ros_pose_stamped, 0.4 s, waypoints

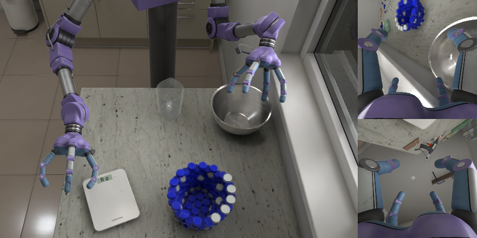R 711 -687 952, 89 -40 -24, 31 14 94, 124, tips 0 -72 179, 71 0 179, 0 71 179, -72 0 179. L 706 66 1064, 58 -51 -63, -80 -51 -32, 193, tips 0 106 178, 105 0 179, 0 -106 178, -105 0 179. Camera 1388 -645 2071, -54 30 -79, 44 90 4
right_pose: {position: {x: 0.7109, y: -0.6874, z: 0.9518}, orientation: {x: 0.601, y: 0.508, z: 0.266, w: 0.557}}
right_gripper: {position: 0.1238}
right_thumb: {thumb_x: 0.0000, thumb_y: -0.0720, thumb_z: 0.1787}
right_index: {index_x: 0.0714, index_y: 0.0000, index_z: 0.1787}
right_middle: {middle_x: 0.0000, middle_y: 0.0714, middle_z: 0.1787}
right_ring: {ring_x: -0.0715, ring_y: 0.0000, ring_z: 0.1786}
left_pose: {position: {x: 0.7060, y: 0.0664, z: 1.0643}, orientation: {x: 0.759, y: -0.490, z: 0.424, w: 0.063}}
left_gripper: {position: 0.1926}
left_thumb: {thumb_x: 0.0000, thumb_y: 0.1059, thumb_z: 0.1785}
left_index: {index_x: 0.1054, index_y: 0.0000, index_z: 0.1788}
left_middle: {middle_x: 0.0002, middle_y: -0.1062, middle_z: 0.1783}
left_ring: {ring_x: -0.1055, ring_y: 0.0001, ring_z: 0.1788}

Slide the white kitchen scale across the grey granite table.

right_pose: {position: {x: 0.8072, y: -0.7082, z: 0.9171}, orientation: {x: 0.764, y: 0.477, z: 0.198, w: 0.387}}
right_thumb: {thumb_x: 0.0000, thumb_y: -0.0718, thumb_z: 0.1787}
right_index: {index_x: 0.0717, index_y: 0.0000, index_z: 0.1787}
right_middle: {middle_x: 0.0000, middle_y: 0.0718, middle_z: 0.1787}
right_ring: {ring_x: -0.0712, ring_y: 0.0000, ring_z: 0.1787}
left_pose: {position: {x: 0.8202, y: -0.0178, z: 1.0307}, orientation: {x: 0.763, y: -0.493, z: 0.407, w: 0.091}}
left_gripper: {position: 0.1925}
left_index: {index_x: 0.1054, index_y: 0.0000, index_z: 0.1792}
left_middle: {middle_x: -0.0003, middle_y: -0.1071, middle_z: 0.1780}
left_ring: {ring_x: -0.1055, ring_y: 0.0001, ring_z: 0.1792}
